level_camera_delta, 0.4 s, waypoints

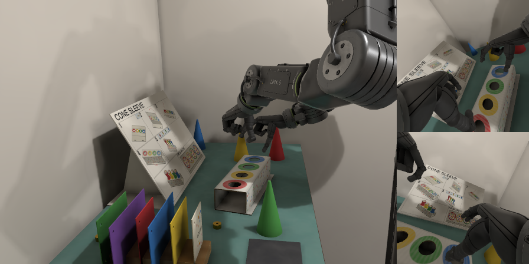R 155 313 1027, -57 82 -12, -74 -44 50, 72, tips 13 -3 105, 20 82 106, 5 82 105, -8 33 56, -18 33 50. L 101 260 883, 3 99 14, 56 10 -82, 30, tips 13 -10 94, 13 -69 94, 5 -36 62, -8 -34 55, -18 -33 50. Base. Camera 440, -1 26 97, 100 5 0

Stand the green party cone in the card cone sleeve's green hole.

R438462559472509488501t500500500i500500500m500500500r500500499l501500500 L534506391518442494496t500497497i500503498m500500501r500500501l500500501 B500500500
